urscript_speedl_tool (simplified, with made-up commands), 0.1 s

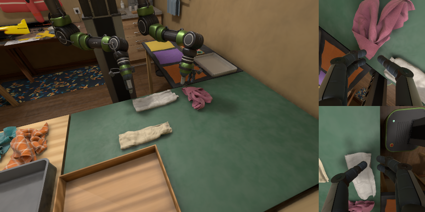R -187 499 656, 0 100 0, -35 0 94, 21, tips 0 -20 145, 12 19 147, -12 19 147. L 149 494 694, 20 96 21, -63 29 -72, 25, tips 0 22 146, 12 -20 147, -12 -21 147. Base. Camera 600, -3 70 72, 100 4 0

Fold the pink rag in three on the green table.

right: speedl(in_tool([0.000, 0.000, 0.000, 0.00, 0.00, 0.00]), a=5)
right: rq_move(212)
right: set_thumb([0.000, 0.000, 0.000])
right: set_index([0.000, 0.000, 0.000])
right: set_middle([0.000, 0.000, 0.000])
left: speedl(in_tool([-0.010, 0.019, 0.033, 0.21, 0.20, 0.65]), a=5)
left: rq_move(204)
left: set_thumb([0.000, 0.000, 0.000])
left: set_index([0.000, 0.000, 0.000])
left: set_middle([0.000, 0.000, 0.000])
set_base([0.000, 0.000, 0.00])
